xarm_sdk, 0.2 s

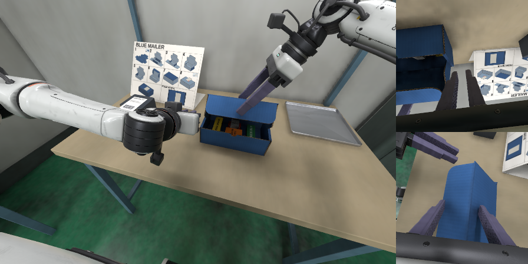R 570 -10 184, 2 50 -87, 100 -2 1, 77. L 528 155 141, 89 0 -45, -1 100 -3, 18. Base. Head 15 42. Camera 150 22 418, 72 20 -67, 27 -96 0
right.set_servo_cartesian([569.9, -10.2, 184.3, 179.0, -30.0, 89.6])
right.set_gripper_position(509)
left.set_servo_cartesian([528.4, 155.4, 141.0, -176.6, 62.9, -176.4])
left.set_gripper_position(120)
base.move(0.0, 0.0, 0.0)
head.move(15.4, 42.1)

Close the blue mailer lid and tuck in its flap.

right.set_servo_cartesian([569.7, -10.1, 183.5, 179.3, -29.9, 89.5])
right.set_gripper_position(507)
left.set_servo_cartesian([529.3, 155.6, 141.0, -176.6, 62.9, -176.4])
